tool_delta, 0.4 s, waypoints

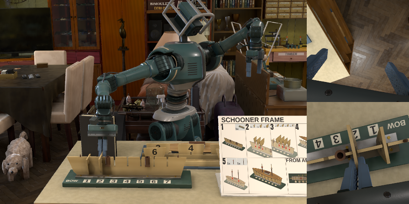R -209 570 1388, -3 94 -34, -100 0 6, 4. L 518 350 1943, 0 100 0, 64 0 76, 110. Base. Camera 667, 0 25 97, 100 2 0

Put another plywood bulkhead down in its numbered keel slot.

R496501512500499500496 L500499500 B500500500
